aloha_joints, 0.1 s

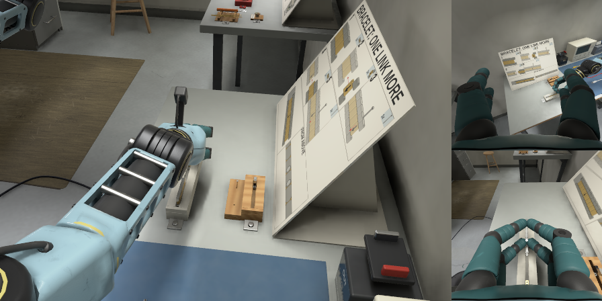R joints 95 35 -103 106 -73 19 -108, 481 90 80, 20 85 -48, 97 -23 0, 0, tips 19 -7 131, 19 7 131, -19 8 131, -19 -8 131. L joints 16 75 50 126 105 -80 94, 386 309 393, 84 -46 -30, -51 -85 -15, 112, tips 19 66 131, 19 -66 131, -19 -66 131, -19 66 131. Torso joints 592. Base. Camera 461 -543 527, 11 79 -60, 99 -11 3
[0.279, 1.305, 0.874, 2.201, 1.827, -1.395, 1.638, 1.00, 0.019, 0.066, 0.131, 0.019, -0.066, 0.131, -0.019, -0.066, 0.131, -0.019, 0.066, 0.131, 1.650, 0.614, -1.792, 1.857, -1.274, 0.331, -1.893, 0.00, 0.019, -0.007, 0.131, 0.019, 0.007, 0.131, -0.019, 0.008, 0.131, -0.019, -0.008, 0.131, 0.592, 0.000, 0.000, 0.000]

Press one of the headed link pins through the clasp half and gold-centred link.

[0.279, 1.305, 0.874, 2.201, 1.827, -1.396, 1.639, 1.00, 0.019, 0.066, 0.131, 0.019, -0.066, 0.131, -0.019, -0.066, 0.131, -0.019, 0.066, 0.131, 1.641, 0.620, -1.793, 1.861, -1.275, 0.330, -1.902, 0.00, 0.019, -0.006, 0.130, 0.019, 0.005, 0.130, -0.019, 0.006, 0.130, -0.019, -0.006, 0.130, 0.592, 0.000, 0.000, 0.000]
